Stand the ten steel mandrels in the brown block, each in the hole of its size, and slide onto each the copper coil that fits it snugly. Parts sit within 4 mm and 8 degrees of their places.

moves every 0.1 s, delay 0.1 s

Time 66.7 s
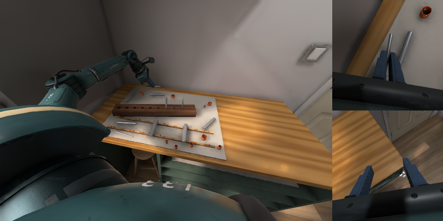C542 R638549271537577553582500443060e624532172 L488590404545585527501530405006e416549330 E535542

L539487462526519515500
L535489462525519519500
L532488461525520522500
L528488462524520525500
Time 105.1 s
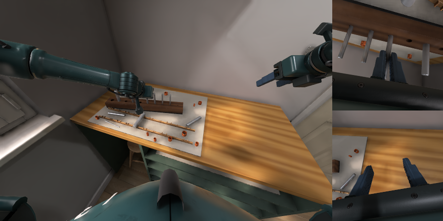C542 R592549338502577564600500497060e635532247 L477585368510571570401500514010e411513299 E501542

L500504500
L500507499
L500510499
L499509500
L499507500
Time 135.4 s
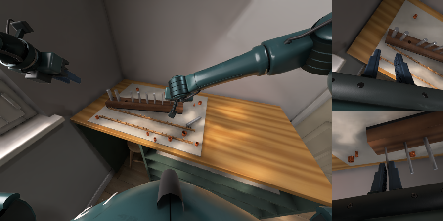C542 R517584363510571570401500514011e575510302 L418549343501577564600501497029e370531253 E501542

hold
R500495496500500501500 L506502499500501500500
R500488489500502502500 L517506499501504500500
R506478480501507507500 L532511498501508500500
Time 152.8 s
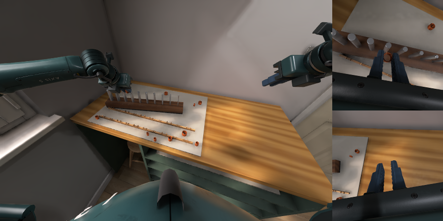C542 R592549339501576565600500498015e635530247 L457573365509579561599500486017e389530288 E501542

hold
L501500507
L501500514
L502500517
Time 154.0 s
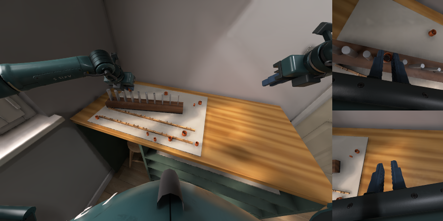C542 R592549339501576565600500498015e635530247 L458576373509579561599500486017e393531292 E501542

L500511500
L500508500
hold
hold
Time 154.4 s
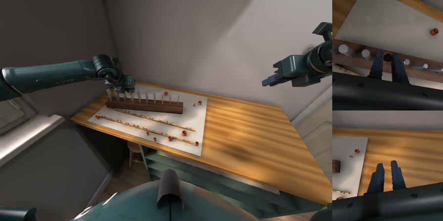C542 R592549339501576565600500498015e635530247 L458579373509578561599500486017e393533292 E501542

hold
L500508500
L500513500
L500520499
L500524500500500501500e500506501
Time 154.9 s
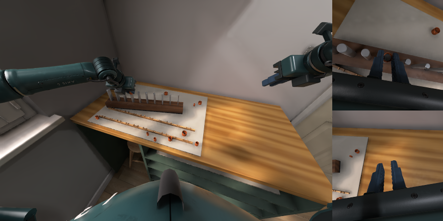C542 R592549339501576565600500498015e635530247 L458581373509578561599500486017e393534293 E501542

L499528500e500507501
L500527500
L499523500
L499519500
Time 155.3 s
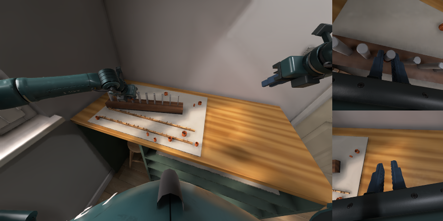C542 R592550339501576565600500498015e635531247 L458591373509578562599500486017e394538293 E501542

L499513500
hold
L499505499
L499502499
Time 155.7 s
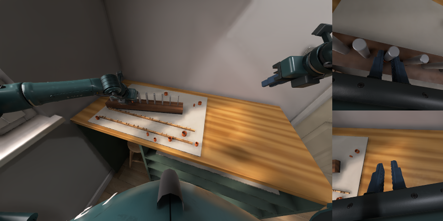C542 R592550339501576565600500498015e635531247 L458594373509578562599500486017e394539293 E501542

hold
hold
L500501500499500500513
hold
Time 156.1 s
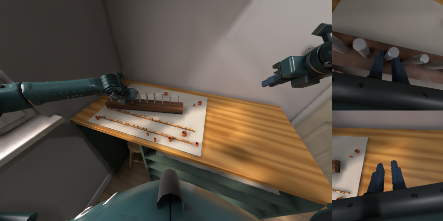C542 R592550339501576565600500498015e635531247 L458594373509578562599500486017e394539293 E501542

hold
hold
L499499499
L498492493
L496483486500501500500
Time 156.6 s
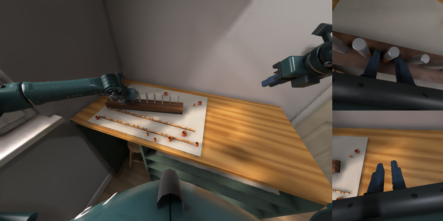C542 R592550339502576565600500498015e635530247 L458594372509579561599500486030e394539293 E501542

L490474477499504500500
L481472470498507500500
L469478469496513501500
L458490471493519502500
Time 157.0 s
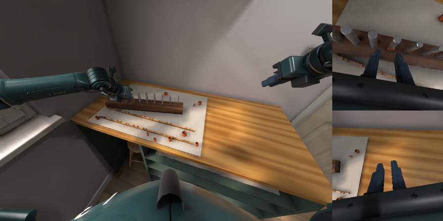C542 R592550339501576565600500498015e635530247 L453585364512579560598500481030e386535285 E501542

L449499474492523503500
L444504475492526503500
L444507476492526504500
L447508477493525505500
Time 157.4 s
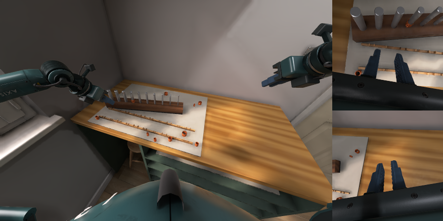C542 R592550339501576565600500498015e635531247 L431583351526586543585500448030e373538263 E501542

L455510481495522505500
L465513486496518504500
L480516493497512503500
L492516499498506502500
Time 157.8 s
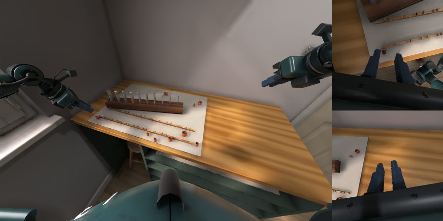C542 R592550339501576565600500498015e635531247 L413588344532590529567500426030e371539257 E501542

L499511501499502502500
L500504501500501501500
L500500500
hold
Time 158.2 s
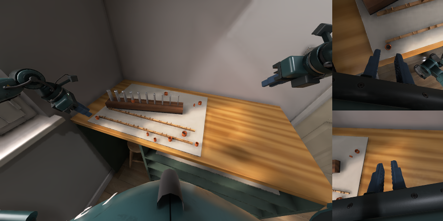C542 R592550339501576565600500498015e635530247 L412591344531591526565500424030e371540258 E501542

L501501500
L503506502
L506512504
Re500501500 L507517505e503499508
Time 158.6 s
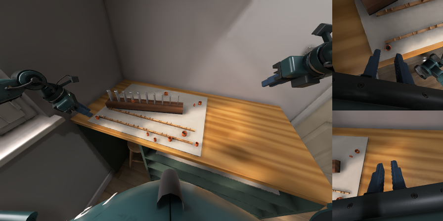C542 R592550339502576565600500498015e635530247 L414593345531591527564500423030e371540259 E501542

L507518505
L506516505
L506515504
L504512503
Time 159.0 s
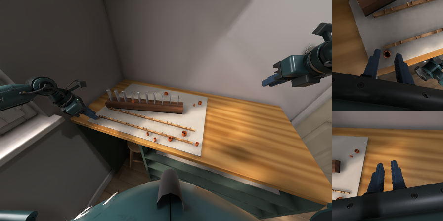C542 R592549339502576565600500498015e635530247 L416600347531591526564500424030e372540262 E501542

L502507502
L500503500
L500501500
hold
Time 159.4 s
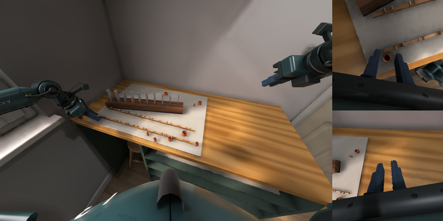C542 R592549339502576565600500498015e635530247 L417602348531591527564500424030e372540263 E501542

L500500500
L500500500500500500470
hold
hold
hold
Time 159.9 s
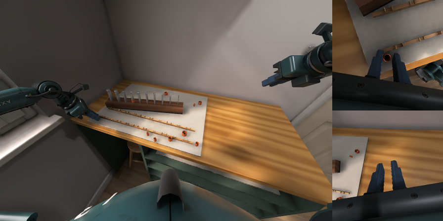C542 R592549339501576565600500498015e635530247 L417602348531591527564500424017e373540263 E501542

hold
hold
hold
hold
L502489500500499500500
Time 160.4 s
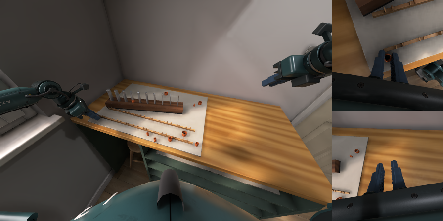C542 R592549339501576565600500498015e635530247 L417602348531591527564500424014e372540263 E501542

L507477501500497500500
R500500500 L523468505500492500500
L541467508499486500500
L554470510500482500500
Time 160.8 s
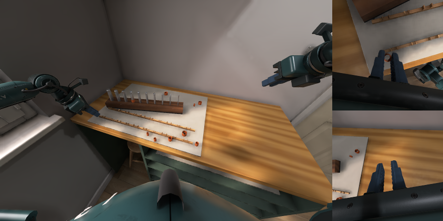C542 R592549339502576565600500498015e635530247 L423593349529591529570500429014e374538267 E501542

L560474511500480500500e520482535
L562477511500478500500e527480541
L562478511500478499500e533478542
L561478510500478499500
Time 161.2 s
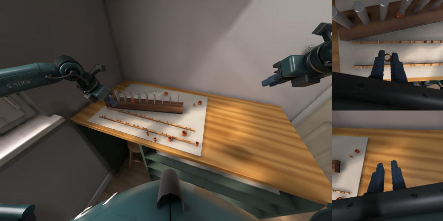C542 R592549339502576565600500498015e635530247 L448582353519592536588501452014e385530283 E501542

L560478511500479499500
L554483513500481499500
L545489514500484499500
L529496515500490500500
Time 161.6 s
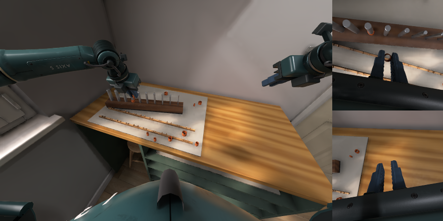C542 R592549339502576565600500498015e635530247 L471574357509591540598500479014e403523298 E501542

L517501514501495500500
L507504509
L502502504500499499500
L500500501
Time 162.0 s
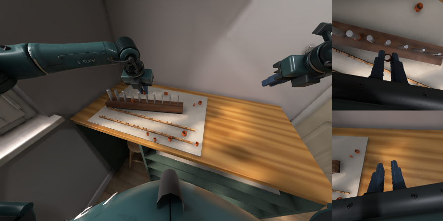C542 R592549339502576565600500498015e635530247 L477574362506591541599500486014e409523301 E501542

L500500500500500500500
L500500500
L500500506
L500500512
